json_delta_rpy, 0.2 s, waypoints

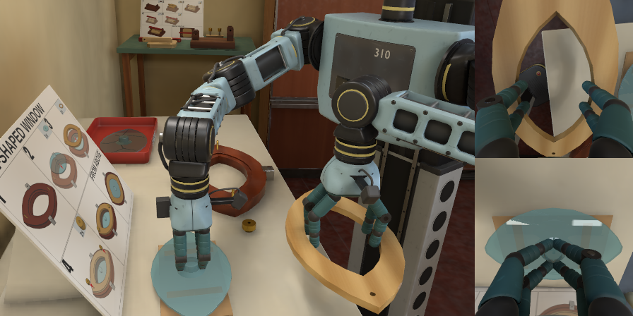R 549 37 38, 0 0 -100, 41 91 0, 0, tips 19 -7 129, 19 5 130, -19 5 130, -19 -7 131. L 352 184 107, 0 0 -100, 86 -51 0, 80, tips 19 49 131, 19 -47 131, -19 -47 132, -19 49 132. Base. Camera 835 566 493, -53 -75 -40, -82 57 3

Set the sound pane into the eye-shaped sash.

{"right": {"position": {"x": 0.4, "y": -0.9, "z": 2.2}, "rotation": {"roll": 0.0, "pitch": 0.1, "yaw": 0.1}, "thumb": {"thumb_x": -0.4, "thumb_y": 6.3, "thumb_z": -2.7}, "index": {"index_x": 0.0, "index_y": -14.8, "index_z": -7.8}, "middle": {"middle_x": 0.0, "middle_y": -14.0, "middle_z": -7.0}, "ring": {"ring_x": 0.0, "ring_y": 16.0, "ring_z": -8.0}}, "left": {"position": {"x": 0.1, "y": -0.1, "z": 0.8}, "grip": 1.00, "thumb": {"thumb_x": 1.9, "thumb_y": 33.9, "thumb_z": -13.0}, "index": {"index_x": 0.0, "index_y": -46.0, "index_z": -20.3}, "middle": {"middle_x": 0.0, "middle_y": -45.0, "middle_z": -19.5}, "ring": {"ring_x": 0.0, "ring_y": 43.7, "ring_z": -20.1}}, "base": {"forward": 0.1, "left": 0.1, "turn_left": 0.0}}
